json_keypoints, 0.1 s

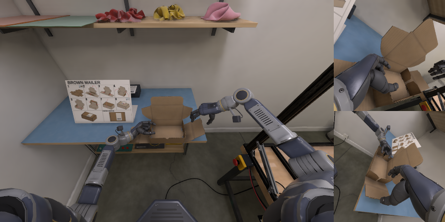R 514 -192 953, 9 11 -99, 19 97 12, 75, tips 15 4 125, 24 93 125, 6 94 125, -10 41 66, -21 39 60. L 528 83 866, 0 -99 -17, -100 -1 4, 35, tips 18 -12 125, 17 -80 126, 6 -44 72, -10 -41 65, -21 -39 58. Base. Head 0 45. Camera 113 -1 1438, 71 0 -71, 0 -100 0
{"right": {"points": [503.4, -205.5, 1072.1, 505.1, -238.6, 947.4, 523.1, -146.3, 959.1], "thumb": [14.9, 4.1, 124.8], "index": [23.9, 93.3, 125.5], "middle": [6.3, 94.3, 125.1], "ring": [-9.8, 40.7, 66.3], "little": [-21.4, 38.9, 59.7]}, "left": {"points": [527.4, 201.4, 886.2, 500.5, 82.8, 867.4, 555.0, 83.4, 865.1], "thumb": [18.4, -12.1, 124.7], "index": [16.8, -79.6, 126.1], "middle": [6.2, -43.8, 72.4], "ring": [-9.8, -40.8, 64.6], "little": [-21.4, -39.2, 58.3]}, "base": [0.0, 0.0, 0.000], "head": [-0.002, 0.786]}

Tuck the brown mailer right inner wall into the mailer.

{"right": {"points": [505.4, -233.3, 1068.1, 504.1, -252.9, 943.8, 523.3, -180.2, 955.4], "thumb": [14.9, 14.1, 124.8], "index": [23.9, 81.3, 125.5], "middle": [6.3, 82.3, 125.1], "ring": [-9.9, 40.7, 66.4], "little": [-20.7, 39.0, 59.7]}, "left": {"points": [528.3, 201.6, 880.7, 500.6, 82.9, 862.7, 556.4, 83.4, 859.9], "thumb": [14.9, -12.2, 124.4], "index": [14.9, -81.8, 125.9], "middle": [6.2, -44.0, 71.9], "ring": [-9.8, -40.8, 64.8], "little": [-21.1, -39.2, 58.3]}, "base": [-0.2, 0.0, 0.000], "head": [-0.004, 0.786]}
